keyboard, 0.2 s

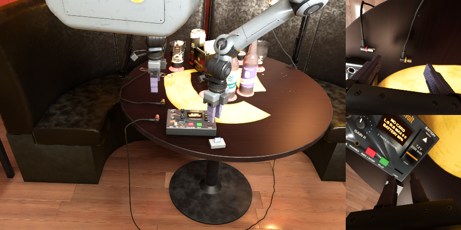R 168 667 956, 0 100 0, 70 0 72, 30. L -70 635 1160, 0 100 0, 5 0 100, 94. Camera 1510, 1 57 82, 100 -1 0

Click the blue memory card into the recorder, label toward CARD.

R> d4 r3 s29 q21
